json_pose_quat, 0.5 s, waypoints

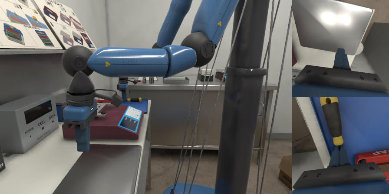R 406 -530 21, -1 0 -100, 20 98 0, 5. L 557 283 117, 6 -4 -100, 23 97 -3, 0. Base. Camera 463 740 363, -16 -96 -25, -99 17 -1
{"right": {"position": [0.406, -0.530, 0.021], "rotation": [0.003, -0.100, -0.995, 0.001], "gripper": 0.005}, "left": {"position": [0.557, 0.283, 0.117], "rotation": [0.033, 0.116, 0.992, -0.019], "gripper": 0.000}, "base": [0.000, 0.000, 0.000]}

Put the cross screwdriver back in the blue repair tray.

{"right": {"position": [0.406, -0.529, 0.020], "rotation": [0.000, -0.101, -0.995, 0.000], "gripper": 0.000}, "left": {"position": [0.550, 0.375, 0.087], "rotation": [0.048, 0.113, 0.992, -0.023]}}
